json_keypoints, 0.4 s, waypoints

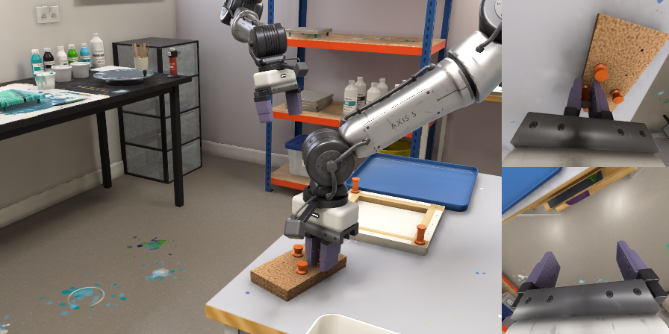R 201 -55 159, -10 24 -97, 92 38 0, 94. L 351 397 37, -1 0 -100, 39 -92 -1, 15. Base. Camera 757 1032 462, -38 -86 -34, -92 40 0
{"right": {"points": [213.2, -84.1, 274.5, 148.8, -77.3, 158.5, 254.1, -33.7, 158.7]}, "left": {"points": [351.8, 396.1, 156.7, 357.9, 380.4, 36.6, 344.2, 412.6, 36.8]}, "base": [0.0, 0.0, 0.000]}

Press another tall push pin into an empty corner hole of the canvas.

{"right": {"points": [213.0, -84.8, 274.7, 148.7, -78.0, 158.6, 254.0, -34.5, 158.7]}, "left": {"points": [366.2, 360.1, 147.6, 356.0, 383.1, 29.8, 348.5, 400.7, 35.6]}, "base": [-0.1, -0.1, 0.000]}
